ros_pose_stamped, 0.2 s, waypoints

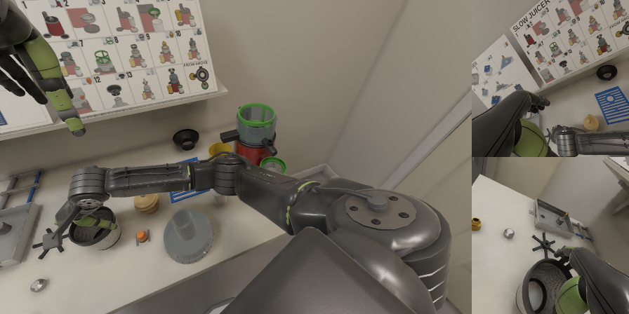R 513 107 90, 0 0 -100, 73 68 0, 96, tips 3 -10 121, 21 118 117, 3 109 122, -15 106 119, -29 114 96. L 426 -23 454, 0 0 -100, -100 0 0, 96, tips 15 12 123, 21 -106 124, 4 -106 125, -13 -107 122, -28 -104 102. Base. Head -40 46. Camera 85 -51 604, 53 -45 -72, -64 -77 0
right_pose: {position: {x: 0.5134, y: 0.1072, z: 0.0897}, orientation: {x: 0.401, y: 0.916, z: -0.002, w: 0.002}}
right_gripper: {position: 0.0960}
right_thumb: {thumb_x: 0.0031, thumb_y: -0.0104, thumb_z: 0.1214}
right_index: {index_x: 0.0211, index_y: 0.1180, index_z: 0.1170}
right_middle: {middle_x: 0.0025, middle_y: 0.1094, middle_z: 0.1219}
right_ring: {ring_x: -0.0154, ring_y: 0.1060, ring_z: 0.1194}
right_little: {little_x: -0.0285, little_y: 0.1135, little_z: 0.0955}
left_pose: {position: {x: 0.4264, y: -0.0226, z: 0.4545}, orientation: {x: 0.708, y: -0.707, z: -0.001, w: 0.001}}
left_gripper: {position: 0.0960}
left_thumb: {thumb_x: 0.0150, thumb_y: 0.0120, thumb_z: 0.1231}
left_index: {index_x: 0.0211, index_y: -0.1057, index_z: 0.1242}
left_middle: {middle_x: 0.0040, middle_y: -0.1062, middle_z: 0.1253}
left_ring: {ring_x: -0.0125, ring_y: -0.1069, ring_z: 0.1215}
left_little: {little_x: -0.0281, little_y: -0.1044, little_z: 0.1022}
base: {forward: 0.0000, left: 0.0000, turn_left: 0.000}
head: {pan: -0.698, tilt: 0.798}

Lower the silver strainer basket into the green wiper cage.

right_pose: {position: {x: 0.5135, y: 0.1070, z: 0.0976}, orientation: {x: 0.401, y: 0.916, z: -0.002, w: 0.002}}
right_gripper: {position: 0.0943}
right_thumb: {thumb_x: 0.0017, thumb_y: 0.0121, thumb_z: 0.1250}
right_index: {index_x: 0.0210, index_y: 0.1176, index_z: 0.1163}
right_middle: {middle_x: 0.0032, middle_y: 0.0986, middle_z: 0.1232}
right_ring: {ring_x: -0.0149, ring_y: 0.0945, ring_z: 0.1214}
right_little: {little_x: -0.0285, little_y: 0.1155, little_z: 0.0933}
left_pose: {position: {x: 0.4264, y: -0.0227, z: 0.4545}, orientation: {x: 0.708, y: -0.707, z: -0.002, w: 0.000}}
base: {forward: 0.0000, left: 0.0001, turn_left: 0.000}
